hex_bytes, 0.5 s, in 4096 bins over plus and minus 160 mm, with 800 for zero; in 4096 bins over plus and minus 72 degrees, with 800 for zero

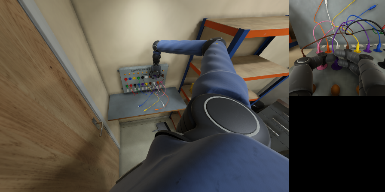R 123 665 920, 3 99 9, -100 4 -7, 0, tips 0 -13 159, 15 2 160, -15 13 162. Base. Head -44 46. Camera 918, 0 72 69, 100 0 0

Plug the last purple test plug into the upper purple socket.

88C7F2825800800800D5580065A8C98009D188580097E8858077FA802800800
